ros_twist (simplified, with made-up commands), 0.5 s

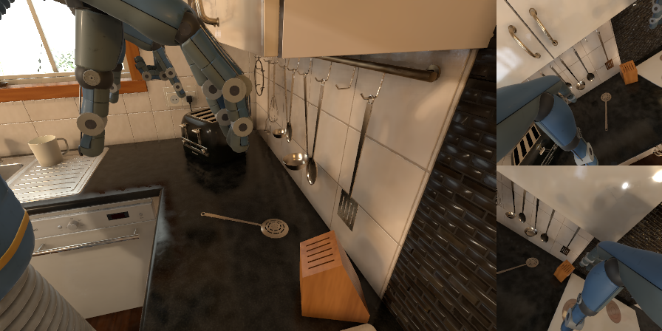R 650 -238 490, 0 0 -100, 100 0 0, 154, tips 26 -17 196, 37 167 199, 7 168 200, -22 168 194. L 570 188 460, 0 0 -100, -100 0 0, 110, tips 27 18 196, 27 -167 197, 11 -70 120, -18 -64 107. Camera 694 -569 611, 18 86 -48, 97 -22 -2

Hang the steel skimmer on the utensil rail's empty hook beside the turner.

right_twist: {linear: {x: -0.001, y: 0.000, z: -0.010}, angular: {x: 0.00, y: 0.00, z: 0.00}}
right_gripper: {position: 0.154}
right_thumb: {thumb_x: 0.000, thumb_y: 0.000, thumb_z: 0.000}
right_index: {index_x: 0.000, index_y: 0.000, index_z: 0.000}
right_middle: {middle_x: 0.000, middle_y: 0.000, middle_z: 0.000}
right_ring: {ring_x: 0.000, ring_y: 0.000, ring_z: 0.000}
left_twist: {linear: {x: 0.000, y: 0.000, z: -0.009}, angular: {x: 0.00, y: 0.00, z: 0.00}}
left_gripper: {position: 0.110}
left_thumb: {thumb_x: 0.000, thumb_y: 0.000, thumb_z: 0.000}
left_index: {index_x: 0.000, index_y: 0.000, index_z: 0.000}
left_middle: {middle_x: 0.000, middle_y: 0.000, middle_z: 0.000}
left_ring: {ring_x: 0.000, ring_y: 0.000, ring_z: 0.000}
